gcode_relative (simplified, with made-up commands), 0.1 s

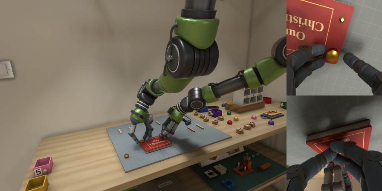R 476 141 42, 8 61 -79, -98 20 5, 0, tips 0 -5 144, 12 3 144, -12 4 146. L 491 246 41, 1 0 -100, -16 99 0, 27, tips 0 22 145, 12 -22 147, -12 -22 146. Base. Camera -150 474 415, 90 -35 -24, -38 -92 -7

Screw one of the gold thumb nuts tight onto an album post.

T2 G91 G1 X-0.7 Y-0.3 Z0.1 A0.3 B-0.2 C11.4 S27.3
